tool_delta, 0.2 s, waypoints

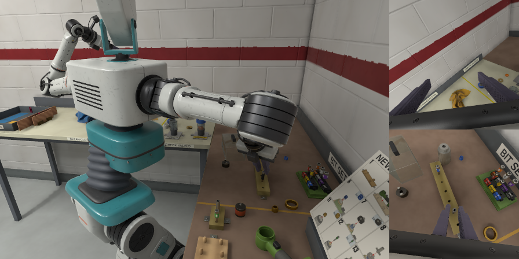R 247 486 773, 33 84 42, 79 0 -62, 22. L -406 97 1344, 47 45 76, 75 24 -61, 128. Base. Camera 564, -1 38 92, 100 2 0

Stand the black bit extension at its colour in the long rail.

R493502512 L500500500 B500500501
